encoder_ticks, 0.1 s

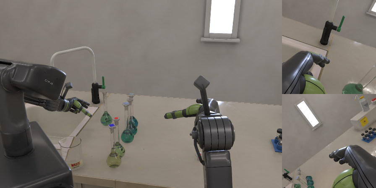R joints 61 32 -5 117 -98 86 -99, 435 -109 1281, -6 94 -34, 100 7 2, 96, tips 15 -12 123, 21 106 124, 4 106 125, -13 107 122, -28 104 102. L joints 33 108 -63 104 14 -21 163, 442 612 987, 75 -23 -62, -28 -96 1, 96, tips 15 12 123, 24 -105 124, 6 -106 125, -10 -40 66, -22 -39 60. Torso joints 408. Camera -63 -669 1641, 50 78 -39, 84 -54 -1
2743,2413,1995,3380,929,3026,920,96,15,-12,123,21,106,124,4,106,125,-13,107,122,-28,104,102,2428,3282,1334,3233,2212,1808,3899,96,15,12,123,24,-105,124,6,-106,125,-10,-40,66,-22,-39,60,408

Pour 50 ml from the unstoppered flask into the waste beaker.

2743,2413,1995,3380,929,3026,920,96,15,-12,123,21,106,124,4,106,125,-13,107,122,-28,104,102,2428,3285,1335,3235,2213,1808,3898,96,15,12,123,24,-106,124,5,-106,125,-10,-40,66,-21,-39,60,408
